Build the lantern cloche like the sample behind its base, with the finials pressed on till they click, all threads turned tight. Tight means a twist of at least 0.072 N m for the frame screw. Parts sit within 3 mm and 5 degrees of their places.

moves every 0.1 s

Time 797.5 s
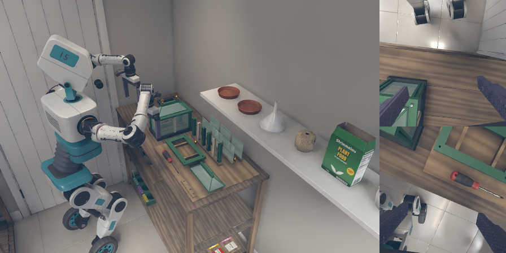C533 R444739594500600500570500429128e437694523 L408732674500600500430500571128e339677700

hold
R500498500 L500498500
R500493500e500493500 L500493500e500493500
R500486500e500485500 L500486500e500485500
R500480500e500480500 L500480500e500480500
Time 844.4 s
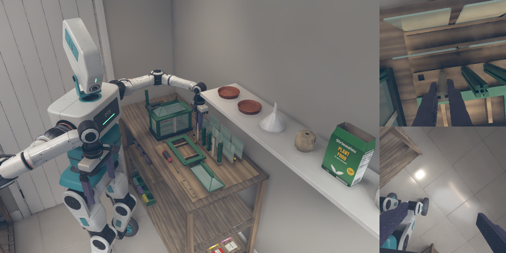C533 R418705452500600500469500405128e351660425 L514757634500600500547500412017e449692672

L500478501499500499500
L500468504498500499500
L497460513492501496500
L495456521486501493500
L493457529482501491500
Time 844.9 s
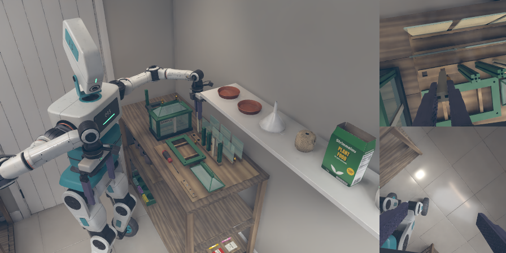C533 R418705451500600500469500405128e351660425 L513740639507599488546487412017e441686678

L492461531481502490500
L492464534481502489500
L491465538483501490500
L488469544487501493500e471495510
L486474549491501495500
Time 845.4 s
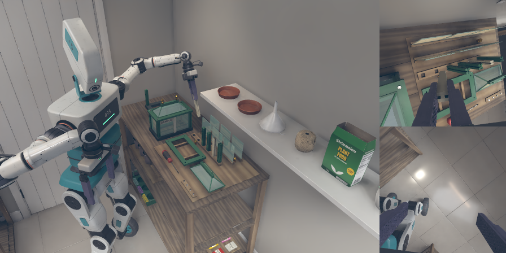C533 R418705452500600500469500405128e351660425 L507720659523587457538452421017e419679688

L484482553496500498500
L482490556502499501500
L481498558507499504500
L480505559512498507500
L479512558515497509500
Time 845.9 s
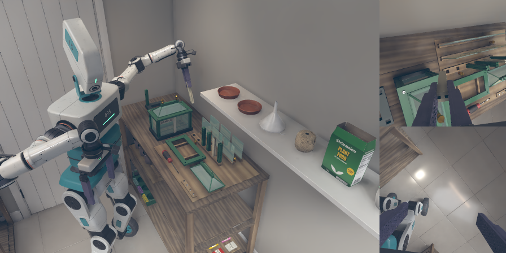C533 R418705452500600500469500405128e351660425 L497715690522590462540456420017e417679688

L479515556517497509500
L476519555517498509500
L473523553517498509500
L470528548515498508500e488499504
L467531543512499507500
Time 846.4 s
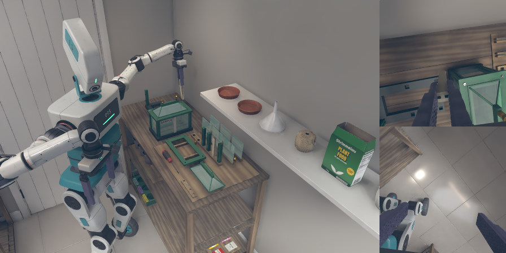C533 R418705452500600500469500405128e351660425 L483727719507599490549487413017e415678689

L465535536509500505500
L463539529506500504500
L463540522503500503500
L465538516
L473530509
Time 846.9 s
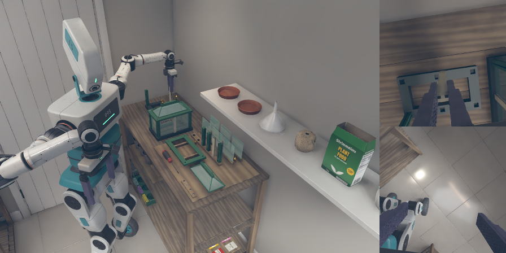C533 R418705452500600500469500405128e351660425 L463748734500600499549499413017e402676690

L482519505
L491509502
hold
hold
hold
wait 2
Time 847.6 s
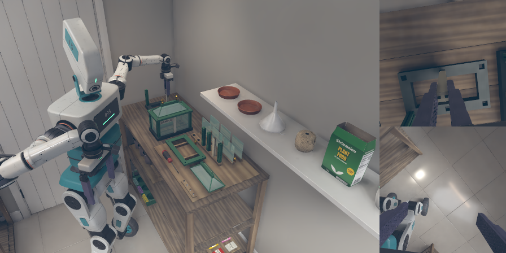C533 R418705452500600500469500405128e351660425 L458753735500600499549499413017e399676690

L500501500
L500502500
L500503500501501500500
L500503500
L499504500
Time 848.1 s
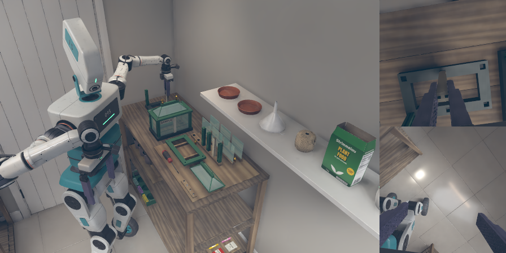C533 R418705452500600500469500405128e351660425 L458754735500600500548500412017e398676690

L500505500
L500505500e501505501
L500505500
L500505500
L500505500
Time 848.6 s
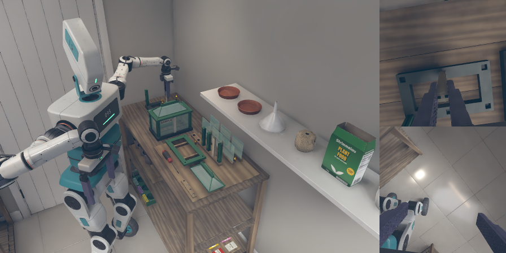C533 R418705452500600500469500405128e351660425 L458757735500600500548500412017e399677690

L500504500
L500504500
L500503500
L500502500
hold
hold
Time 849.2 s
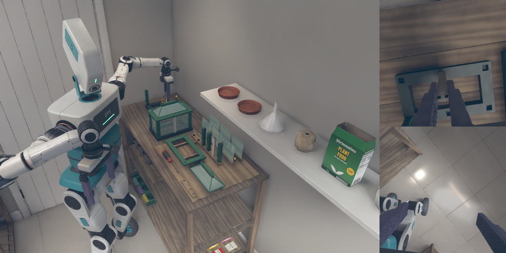C533 R418705451500600500469500405128e351660425 L458759735500600500548500412017e399678690

L500501500500500500516
hold
hold
hold
hold
L500499501
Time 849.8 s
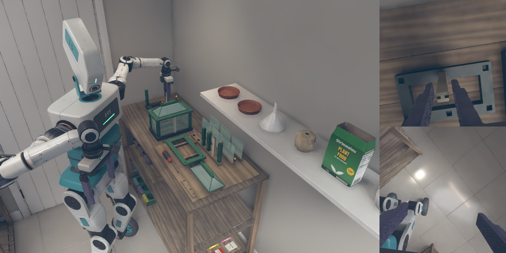C533 R418705452500600500469500405128e351660425 L458759735500600500548500412033e399678690

hold
L500500500
hold
hold
L500496500
L500490500
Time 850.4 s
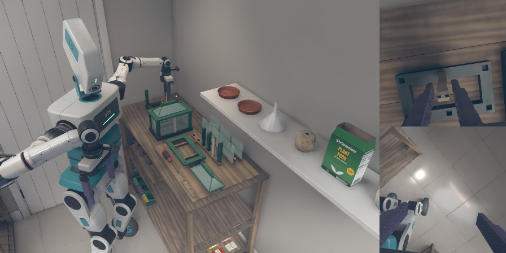C533 R418705452500600500469500405128e351660425 L458758735500600500548500412033e399677690

L500484500
L500479499500499500509
L502475497
L505475491499497501500
L515480475498492501500
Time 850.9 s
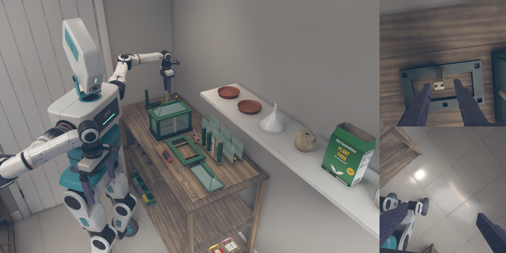C533 R418705452500600500469500405128e351660425 L460746732500600499552500415042e398674690

L526486460497486501500e507500500
L531488452496483501500e513504501
L532488451495483501500
L530488451495483501500
L530488451495483502500
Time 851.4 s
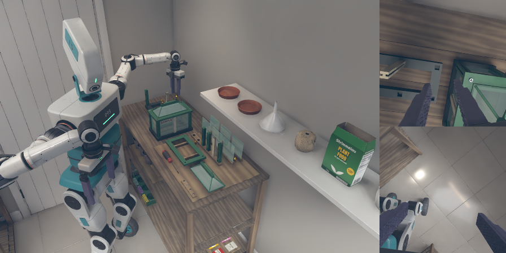C533 R418705452500600500469500405128e351660425 L476739706499600492576495435042e404675690

L531489451495483501500
L531490451495482501500
L530491451495482501500
L530494450495481501500
L528497450495481502500
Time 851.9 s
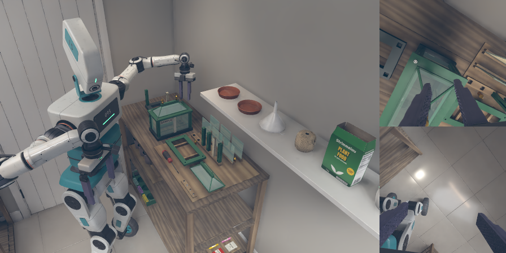C533 R418705452500600500469500405128e351660425 L493734679501599483593493465042e417678688

L527500450495480502500
L526503450495479501500
L524506450495479501500
L523508451494479501500
L523510451494479501500
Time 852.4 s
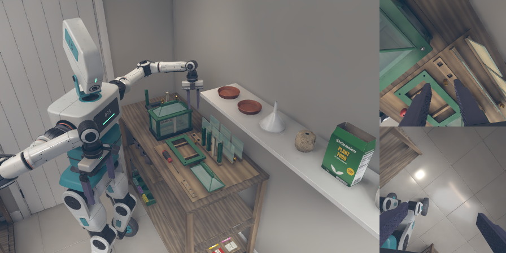C533 R418705452500600500469500405128e351660425 L507737652506597475600494504042e429682685

L522513452494478501500
L520514452495478501500
L519514454495479501500
L518514457495480501500
L514511467496484501500
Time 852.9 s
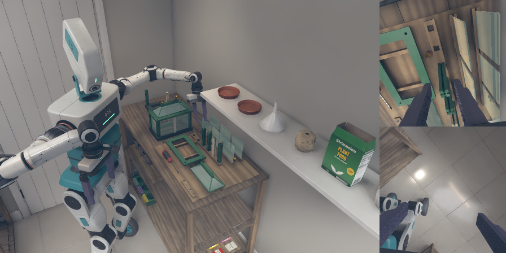C533 R418705452500600500469500405128e351660425 L518744627514595471591499541042e440688679

L509507479497490501500e508502495
L505503490498495500500e503499498
Le501497500
hold
hold
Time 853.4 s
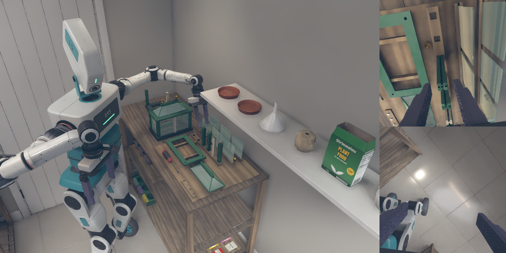C533 R418705452500600500469500405128e351660425 L520745623516594470588500548042e442688678

L500504500
L501508498
L501514496
L502518494
L503519494501500500500
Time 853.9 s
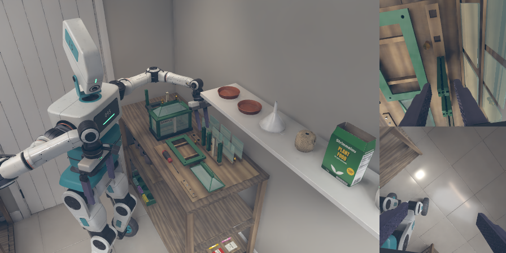C533 R418705452500600500469500405128e351660425 L521752621516594470588500547042e443689677

L503518494
L502514496
L502509497500500500460
L501505498500500500460
L501502499500500500460
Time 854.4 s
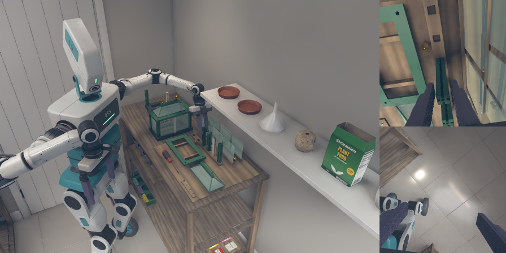C533 R418705452500600500469500405128e351660425 L522758619516594471588500547021e445691675

L500500500500500500470
hold
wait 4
L500496500
L500490500
L499483501
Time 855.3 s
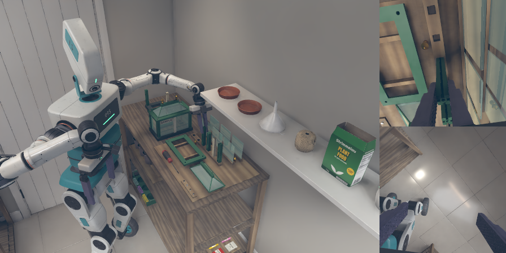C533 R418705452500600500469500405128e351660425 L522756619516594471588500548020e445691675

L496477503499499499500
L485468512497498498500
L472461521496497497500
L465459526495496497500
L464459526494497498500
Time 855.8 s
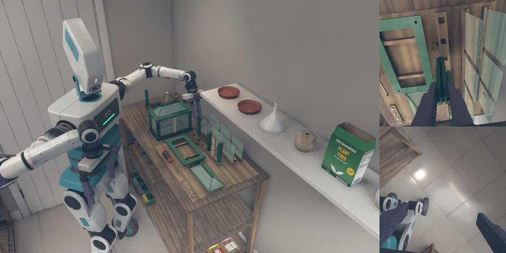C533 R418705452500600500469500405128e351660425 L511738627522592467585498552020e430683684

L464460526494497498500
L465460526495496497500
L465459526495496497500
L464459526495497497500
L464459526495497497500e453496501
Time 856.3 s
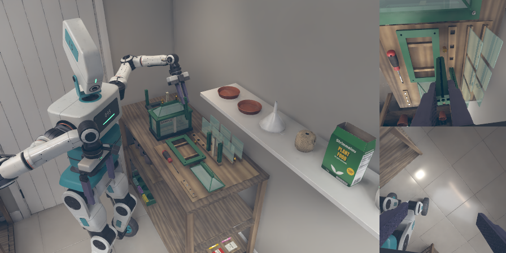C533 R418705452500600500469500405128e351660425 L492716642530587460582498558020e401675690

L465459527494497498500e458502499
L464461528495497498500e463504497
L464463530497498498500
L463467534500501499500
L463473538503504500500
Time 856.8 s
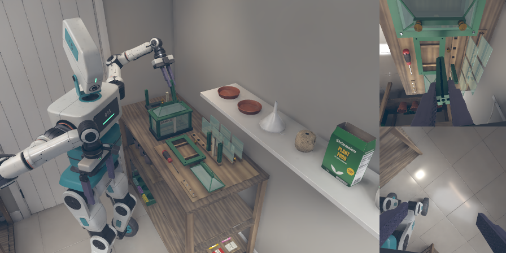C533 R418705452500600500469500405128e351660425 L471696658535583456579499561020e382676688

L465485543509508502500
L468497546514512504500e488477493
L473512545516514506500e488473492
L478524541517513506500
L483538537514510506500
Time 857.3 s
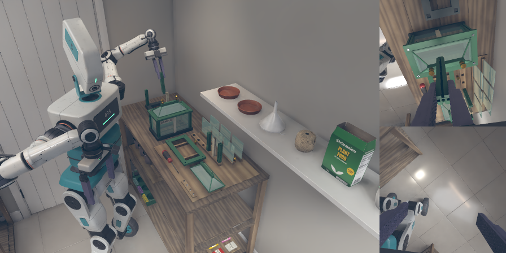C533 R418705451500600500469500405128e351660425 L455697681521593471590492542020e375668685

L485549531509506505500
L488555523504502503500
L491557516501499502500e488517498
L494558510498496502500e492517499
L496558507496494501500e493517499
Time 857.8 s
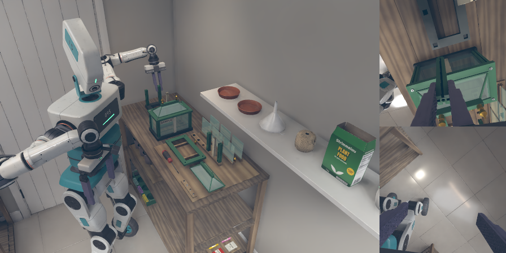C533 R418705452500600500469500405128e351660425 L449727692515596476592496539020e369675684

L497556506495493500500e494517499
L496552505495494500500e497517500
L497540504497495501500
L498527502498497501500
L499513501
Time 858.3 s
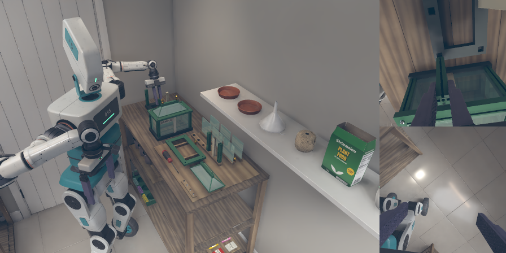C533 R418705452500600500469500405128e351659425 L447752694516594470588500548020e368682684

hold
hold
hold
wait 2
L500500500500499500500
L500502500
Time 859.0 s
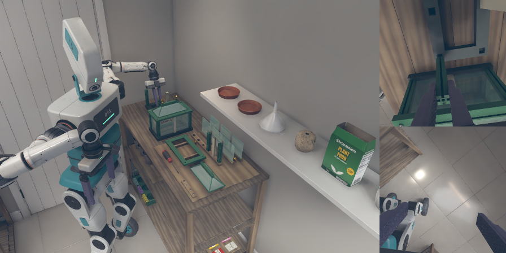C533 R418705452500600500469500405128e351659425 L447753694517594470587500549020e368682684

L499504499501500500500
L499504499
L499504500
L500505500
L500505500
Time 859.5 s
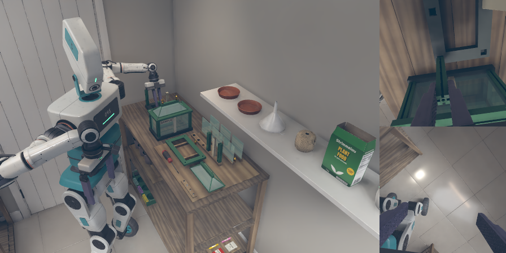C533 R418705452500600500469500405128e351659425 L447756694517594471587500549020e368682684

L500504500
L500504500
L500505500
L500505500
L500503500
